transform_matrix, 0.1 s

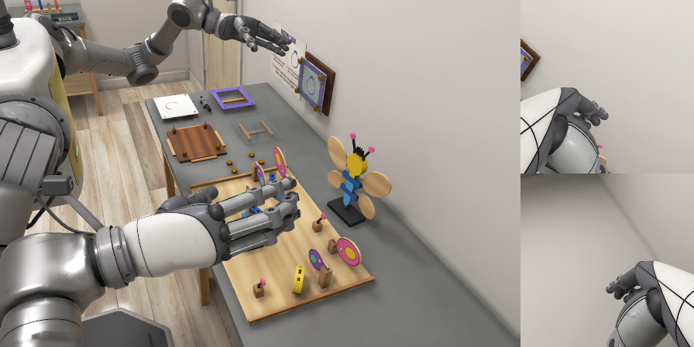R 332 -443 588, 84 52 -14, 53 -75 39, 104, tips 9 -10 133, 25 112 135, 7 113 135, -11 113 131. L 614 114 548, 37 -90 -23, -89 -41 21, 104, tips 9 10 133, 25 -112 135, 6 -113 135, -11 -113 131. Base. Camera 192 -793 901, 33 72 -60, 92 -38 4
right matrix: -0.096 0.531 0.842 0.332 0.408 -0.751 0.520 -0.443 0.908 0.393 -0.144 0.588; gripper: 0.104; thumb: 0.009 -0.010 0.133; index: 0.025 0.112 0.135; middle: 0.007 0.113 0.135; ring: -0.011 0.113 0.131
left matrix: 0.286 -0.886 0.366 0.614 -0.130 -0.414 -0.901 0.114 0.949 0.210 -0.234 0.548; gripper: 0.104; thumb: 0.009 0.010 0.133; index: 0.025 -0.112 0.135; middle: 0.006 -0.113 0.135; ring: -0.011 -0.113 0.131
base: 0.000 0.000 0.000

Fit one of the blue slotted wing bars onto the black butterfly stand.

right matrix: -0.097 0.530 0.842 0.332 0.408 -0.751 0.520 -0.442 0.908 0.394 -0.144 0.588
left matrix: 0.408 -0.864 0.294 0.594 0.015 -0.316 -0.949 0.099 0.913 0.392 -0.116 0.539
